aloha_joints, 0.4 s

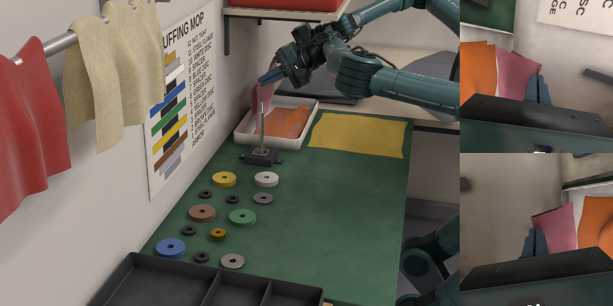R joints 119 48 -122 106 -135 49 -9, 628 -236 175, 86 0 -51, -51 0 -86, 2. L joints 101 6 -98 83 42 -74 -3, 627 -44 169, 85 0 -52, 52 -1 85, 2. Torso joints 274. Base. Camera 255 1420 700, 27 -85 -44, -95 -30 -1
[1.754, 0.104, -1.716, 1.445, 0.739, -1.298, -0.051, 0.02, 2.074, 0.842, -2.122, 1.844, -2.354, 0.857, -0.157, 0.02, 0.274, 0.000, 0.000, 0.000]

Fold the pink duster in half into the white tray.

[1.720, 0.055, -1.714, 1.260, 0.756, -1.201, -0.148, 0.00, 2.023, 0.754, -2.123, 1.672, -2.302, 0.776, -0.212, 0.00, 0.276, 0.000, 0.000, 0.000]
